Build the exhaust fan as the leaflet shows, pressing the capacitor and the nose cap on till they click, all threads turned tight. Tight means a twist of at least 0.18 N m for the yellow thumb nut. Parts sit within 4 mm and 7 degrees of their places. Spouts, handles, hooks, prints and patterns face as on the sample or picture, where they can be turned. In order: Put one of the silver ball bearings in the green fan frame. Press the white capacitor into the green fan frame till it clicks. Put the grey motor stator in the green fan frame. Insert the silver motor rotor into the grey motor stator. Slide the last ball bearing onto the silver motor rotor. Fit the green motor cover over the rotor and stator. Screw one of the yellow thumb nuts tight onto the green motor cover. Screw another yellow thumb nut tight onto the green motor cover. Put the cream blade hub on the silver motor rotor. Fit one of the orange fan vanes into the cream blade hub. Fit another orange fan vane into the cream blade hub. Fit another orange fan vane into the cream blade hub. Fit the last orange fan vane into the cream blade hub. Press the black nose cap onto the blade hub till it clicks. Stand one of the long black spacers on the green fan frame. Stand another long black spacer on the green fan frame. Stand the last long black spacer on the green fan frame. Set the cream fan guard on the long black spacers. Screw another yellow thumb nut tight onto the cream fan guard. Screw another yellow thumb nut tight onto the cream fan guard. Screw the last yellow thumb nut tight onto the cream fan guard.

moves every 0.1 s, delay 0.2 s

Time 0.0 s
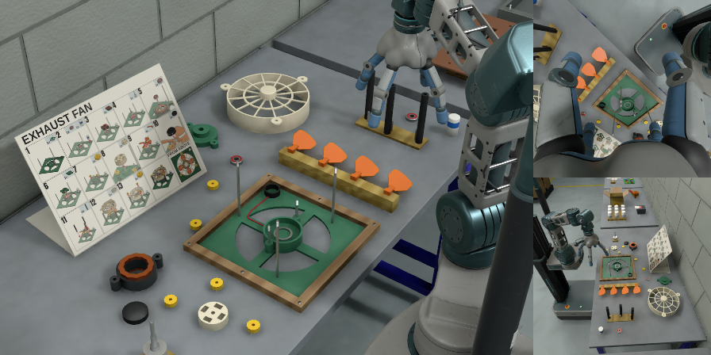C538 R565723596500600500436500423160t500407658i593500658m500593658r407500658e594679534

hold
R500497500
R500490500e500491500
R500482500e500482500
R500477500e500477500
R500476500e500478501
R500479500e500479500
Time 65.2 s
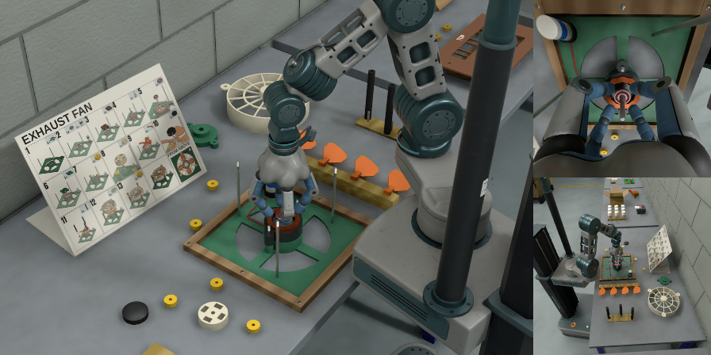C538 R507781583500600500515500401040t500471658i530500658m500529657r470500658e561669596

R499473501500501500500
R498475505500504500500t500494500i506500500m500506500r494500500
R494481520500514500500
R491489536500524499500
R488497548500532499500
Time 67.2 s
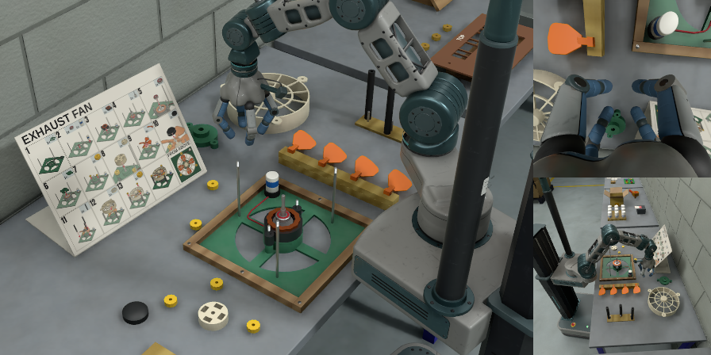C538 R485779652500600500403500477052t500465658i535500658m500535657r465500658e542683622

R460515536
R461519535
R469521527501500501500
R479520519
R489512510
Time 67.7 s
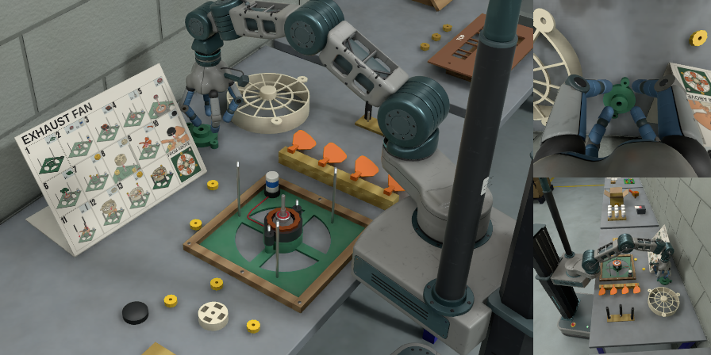C538 R462787673501600499403501477052t500465658i535500658m500535657r465500658e518709633

hold
hold
hold
hold
hold
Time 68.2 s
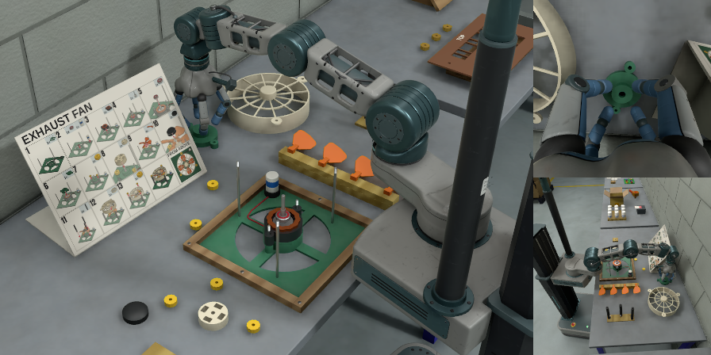C538 R458791676500600500403500477052t500465658i535500658m500535657r465500658e515715633

hold
R500506500
R499512500
R499513500
R500509500
R501505500
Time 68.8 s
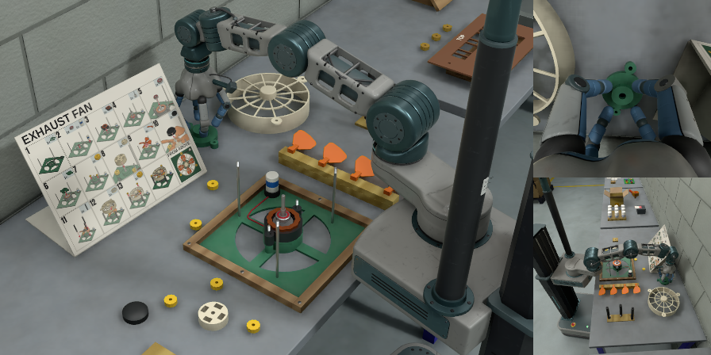C538 R458793676500600500403500477052t500465658i535500658m500535657r465500658e515717633

hold
hold
hold
Rt500512500i487500500m500488500r512500500
hold
Rt500505500i495500500m500495500r505500500
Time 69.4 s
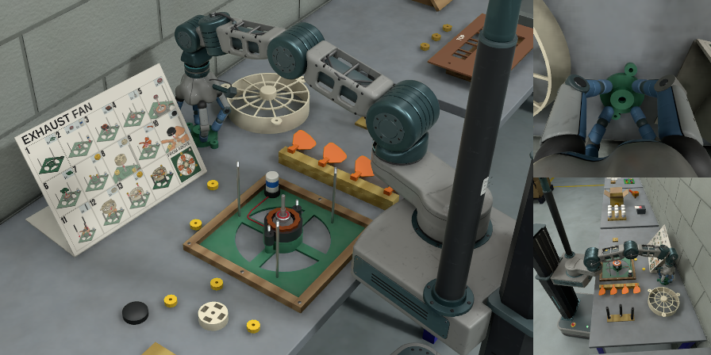C538 R458796676500600500403500477052t500465658i535500658m500535657r465500658e514717634

Rt500503497i493500496m500493496r507500496
Rt500510494i483500491m500484492r517500491
Rt500515492i475500487m500476488r524500487
Rt500514494i477500488r523500489
hold
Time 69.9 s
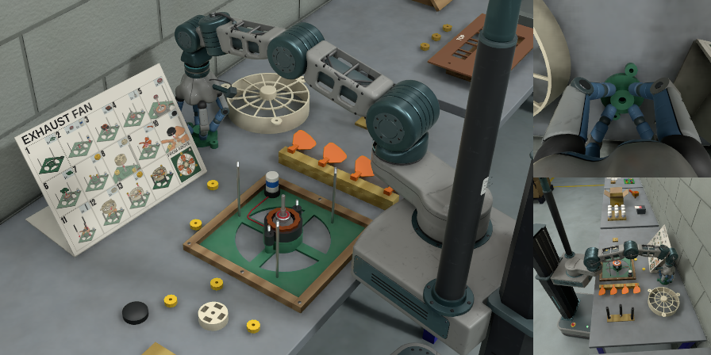C538 R458796676500600500403500477035t500473656i527500657m500528657r473500657e514718634

hold
R502485496500502500500
R505470491500504500500e510477497
R508457485500506500500
R511452482500508500500
